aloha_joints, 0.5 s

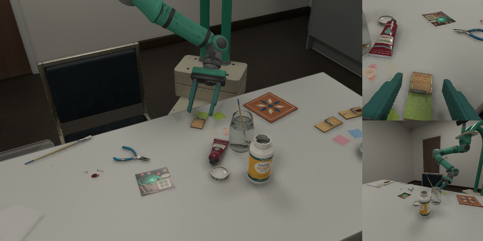R joints 9 84 -131 113 16 -86 129, 623 271 43, 82 3 -58, 4 -100 0, 72. Camera 1669 640 823, -74 -32 -60, -37 93 -4
[0.158, 1.469, -2.281, 1.968, 0.271, -1.494, 2.254, 0.56]

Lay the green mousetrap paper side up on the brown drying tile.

[0.185, 1.393, -2.260, 1.894, 0.214, -1.463, 2.195, 0.56]
